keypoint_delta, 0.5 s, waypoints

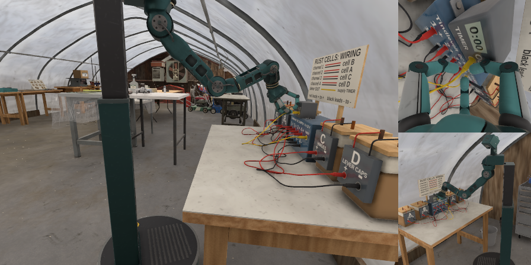R 456 136 956, 63 72 -29, 21 -52 -83, 24, tips 0 -21 137, 16 9 136, -18 10 136. Base. Camera 327, 1 25 97, 100 -2 0

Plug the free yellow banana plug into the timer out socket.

R440433496551467540542433480t500484507i517510508m485509508 B500500500
